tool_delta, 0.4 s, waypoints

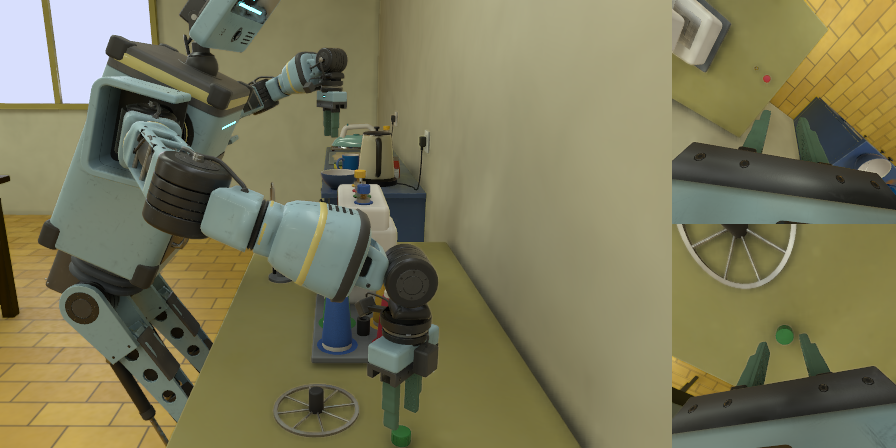R 96 466 675, 0 100 0, 64 0 77, 43. L -14 171 1637, -1 100 1, -45 -1 89, 37. Base. Camera 517, 0 27 96, 100 0 0

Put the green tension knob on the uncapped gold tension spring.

R500501534500500500500 B500500500
